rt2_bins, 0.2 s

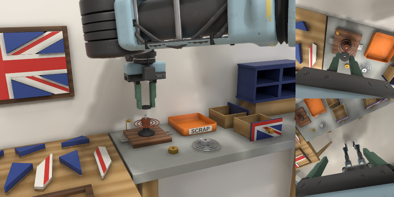R 362 59 376, 0 0 -100, 0 -100 0, 110. L 593 389 115, 1 0 -100, 16 -99 0, 30. Camera -129 503 317, 96 -16 -25, -17 -98 -4

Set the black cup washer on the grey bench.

0 128 128 128 128 128 128 0 91 132 128 128 128 128 255
